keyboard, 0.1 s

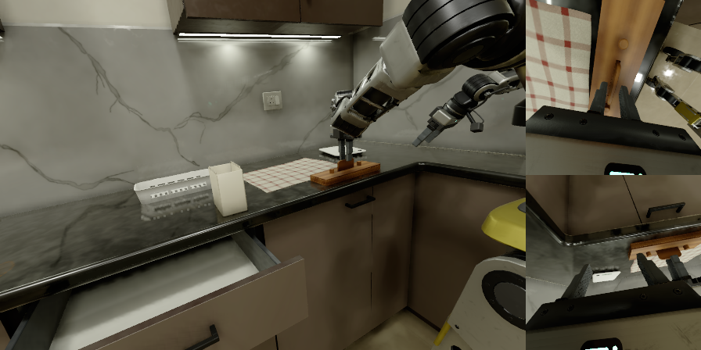R 544 178 845, -38 76 52, -83 -2 -56, 80. L 289 218 891, 0 100 0, 47 0 -89, 22. Camera 1139, -3 27 96, 99 11 0

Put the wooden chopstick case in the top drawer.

L> f9 i1 x4
